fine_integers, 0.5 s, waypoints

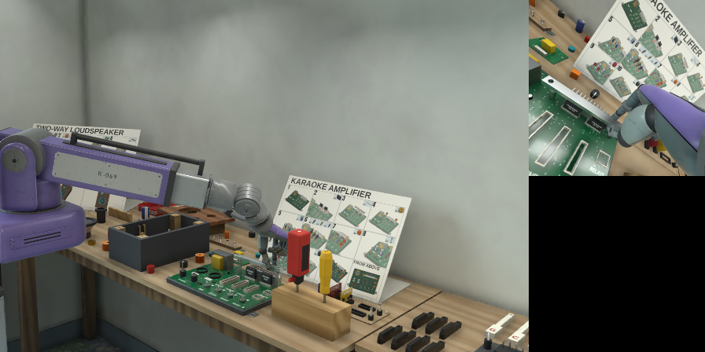R 541 -362 82, 0 0 -100, 100 -1 0, 0, tips 16 38 122, 17 61 122, 7 32 70, -8 28 64, -17 30 56. Base. Camera -592 -1382 646, 72 67 -21, 69 -73 3
54135,-36203,8209,-22294,-22129,-14,0,1583,3777,12199,1703,6092,12213,657,3208,7038,-806,2826,6393,-1700,3045,5621,0,0,0

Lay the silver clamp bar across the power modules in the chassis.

54125,-36537,8136,-22537,-21883,-12,0,1984,5777,11299,1881,4414,11712,652,3184,7087,-860,2844,6259,-1678,3104,5771,-2,53,4
